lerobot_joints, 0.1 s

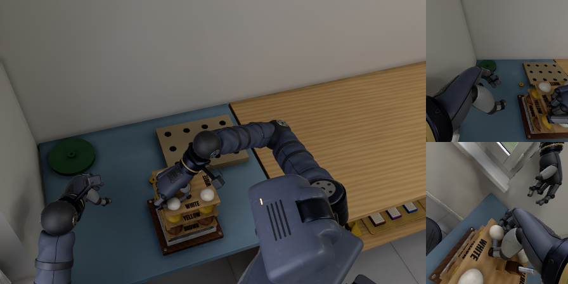R joints 66 39 -54 126 78 -81 12, 413 -49 198, -1 0 -100, 40 92 0, 20, tips 17 23 107, 17 70 107, 6 45 63, -10 43 56, -22 41 51. L joints 62 38 -39 107 75 -76 51, 547 79 270, -15 -57 -81, -97 26 0, 40, tips 15 -19 124, 24 -74 126, 6 -74 125, -10 -40 66, -21 -39 60. Torso joints 703. Base. Camera -2 390 1199, 36 -53 -77, -78 -63 7
{"right_j1.pos": 65.7, "right_j2.pos": 39.1, "right_j3.pos": -53.9, "right_j4.pos": 125.9, "right_j5.pos": 78.0, "right_j6.pos": -80.7, "right_j7.pos": 12.2, "right_grip.pos": 20, "right_thumb_x.pos": 16.9, "right_thumb_y.pos": 22.6, "right_thumb_z.pos": 106.6, "right_index_x.pos": 16.9, "right_index_y.pos": 69.7, "right_index_z.pos": 107.4, "right_middle_x.pos": 6.4, "right_middle_y.pos": 44.7, "right_middle_z.pos": 62.8, "right_ring_x.pos": -10.1, "right_ring_y.pos": 43.1, "right_ring_z.pos": 55.9, "right_little_x.pos": -21.8, "right_little_y.pos": 41.4, "right_little_z.pos": 51.2, "left_j1.pos": 61.6, "left_j2.pos": 38.4, "left_j3.pos": -38.6, "left_j4.pos": 107.0, "left_j5.pos": 74.5, "left_j6.pos": -76.3, "left_j7.pos": 50.9, "left_grip.pos": 42, "left_thumb_x.pos": 15.4, "left_thumb_y.pos": -19.1, "left_thumb_z.pos": 124.0, "left_index_x.pos": 23.7, "left_index_y.pos": -74.2, "left_index_z.pos": 125.5, "left_middle_x.pos": 6.3, "left_middle_y.pos": -73.8, "left_middle_z.pos": 124.8, "left_ring_x.pos": -9.7, "left_ring_y.pos": -40.4, "left_ring_z.pos": 66.3, "left_little_x.pos": -21.3, "left_little_y.pos": -39.0, "left_little_z.pos": 59.7, "t1.pos": 703.1, "forward.pos": 0.0, "left.pos": 0.0, "turn_left.pos": 0.0}

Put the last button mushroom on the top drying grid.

{"right_j1.pos": 66.1, "right_j2.pos": 39.0, "right_j3.pos": -53.8, "right_j4.pos": 125.8, "right_j5.pos": 78.3, "right_j6.pos": -81.0, "right_j7.pos": 12.3, "right_grip.pos": 5, "right_thumb_x.pos": 16.4, "right_thumb_y.pos": 24.1, "right_thumb_z.pos": 106.0, "right_index_x.pos": 17.4, "right_index_y.pos": 67.2, "right_index_z.pos": 106.9, "right_middle_x.pos": 6.4, "right_middle_y.pos": 44.7, "right_middle_z.pos": 62.7, "right_ring_x.pos": -10.2, "right_ring_y.pos": 43.4, "right_ring_z.pos": 55.7, "right_little_x.pos": -21.1, "right_little_y.pos": 40.6, "right_little_z.pos": 52.1, "left_j1.pos": 61.6, "left_j2.pos": 38.4, "left_j3.pos": -38.6, "left_j4.pos": 107.0, "left_j5.pos": 74.6, "left_j6.pos": -76.3, "left_j7.pos": 50.9, "left_grip.pos": 42, "left_thumb_x.pos": 15.5, "left_thumb_y.pos": -19.0, "left_thumb_z.pos": 124.0, "left_index_x.pos": 23.7, "left_index_y.pos": -74.4, "left_index_z.pos": 125.5, "left_middle_x.pos": 6.2, "left_middle_y.pos": -73.8, "left_middle_z.pos": 124.8, "left_ring_x.pos": -9.7, "left_ring_y.pos": -40.4, "left_ring_z.pos": 66.4, "left_little_x.pos": -20.9, "left_little_y.pos": -39.1, "left_little_z.pos": 59.1, "t1.pos": 703.1, "forward.pos": 0.0, "left.pos": 0.0, "turn_left.pos": 0.0}
